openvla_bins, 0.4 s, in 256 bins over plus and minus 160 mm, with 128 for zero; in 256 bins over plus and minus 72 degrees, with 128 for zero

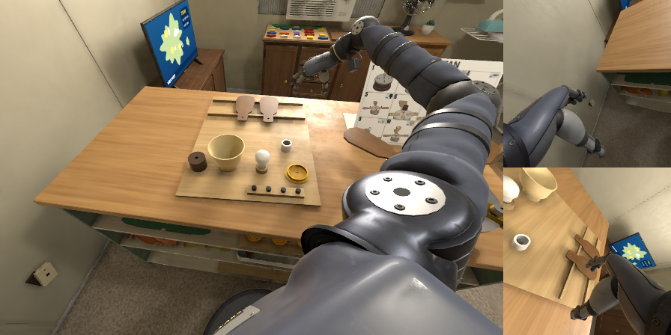R 210 -280 705, 6 45 89, -98 -16 14, 88, tips 15 -5 124, 23 98 126, 6 98 126, -10 41 66, -21 39 60. L -466 208 192, 0 64 77, 64 59 -49, 96, tips 15 12 123, 21 -106 124, 4 -106 125, -13 -107 122, -28 -104 102. Base. Head -40 50. Camera 530, 0 -64 -77

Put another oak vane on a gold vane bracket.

129 129 128 128 128 128 232 128 128 128 128 128 128 128 128 128 128 128 128 128 128 128 128 128 128 128 128 128 255 128 128 128 128 128 128 128 128 128 128 128 128 128 128 128 128 128 141 128 128
